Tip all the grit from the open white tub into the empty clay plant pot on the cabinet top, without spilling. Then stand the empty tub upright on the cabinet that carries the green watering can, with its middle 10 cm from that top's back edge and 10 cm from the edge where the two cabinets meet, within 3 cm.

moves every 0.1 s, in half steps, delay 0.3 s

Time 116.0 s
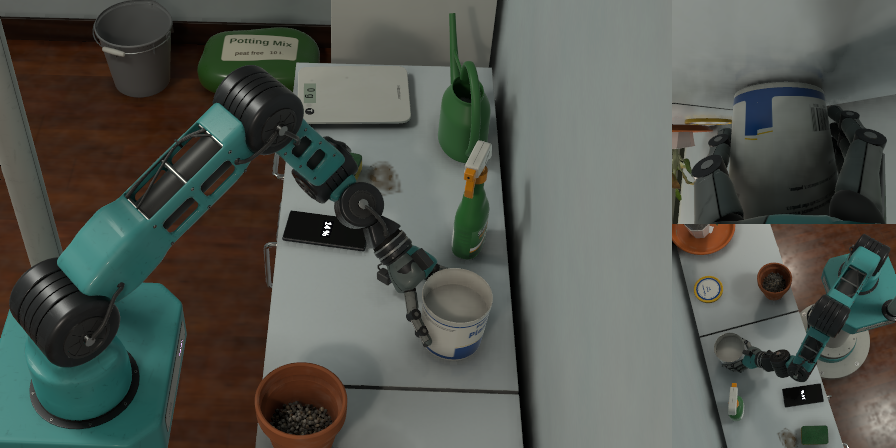C547 R548850531563557448564500577100t500439622i519550623m500553623r481556624

Rt500497498r500507496
Rr500503499
Rr500500501
Rr500498501
Rr500498501
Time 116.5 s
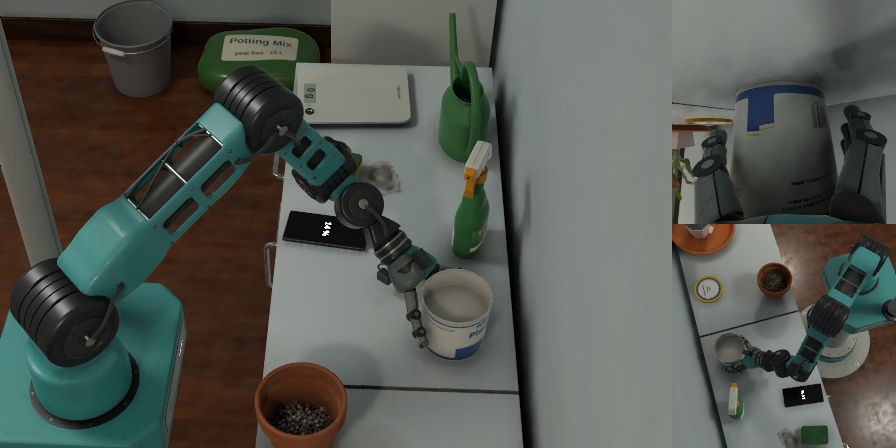C547 R548850531563557448564500577106t500431619i519567621m500567620r481570619

hold
R496498502t500498498i500503498m500503498r500502498
R492492506t500495497i500505497m500505497r500505497
R481480516
R470466525
R461450534
R458438538
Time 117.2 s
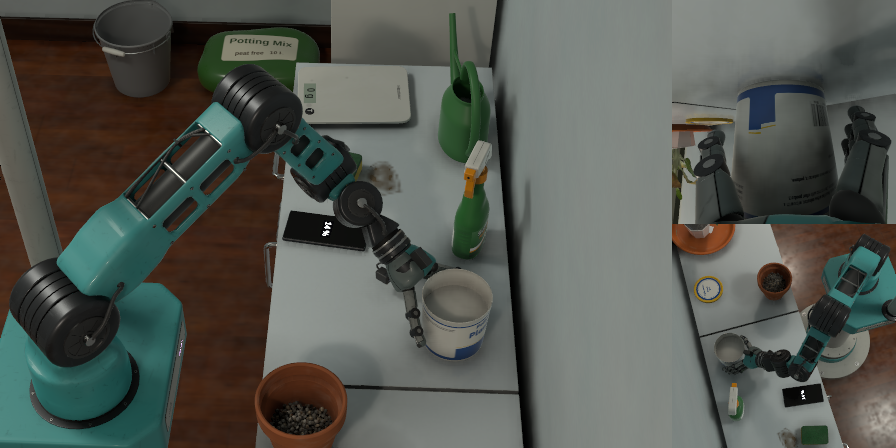C547 R547849532563557448564500577106t500428617i519570619m500570618r481570619

R456430539
R457426536
R461424534
R465424530
R472436525
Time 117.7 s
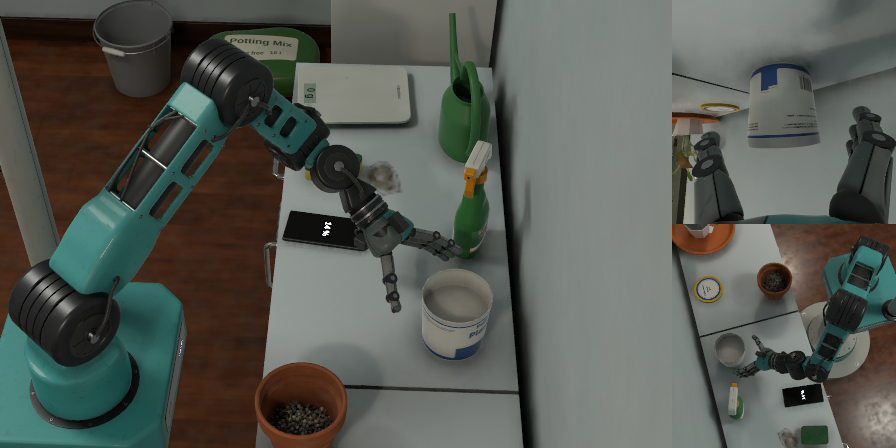C547 R536834541564557448563500577106t500426616i519572618m500572617r481573617

R481454516
R489476510
R497490504
hold
hold
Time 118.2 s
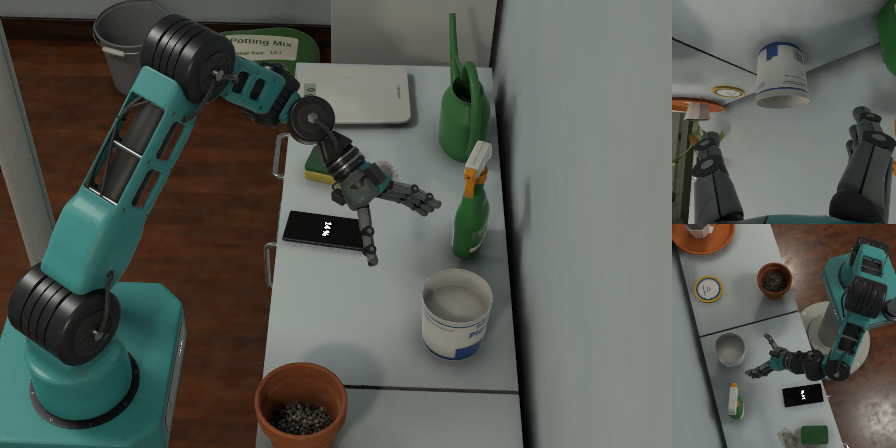C547 R528818547563557448564500577106t500426616i519572618m500572617r481573617

hold
hold
hold
hold
hold
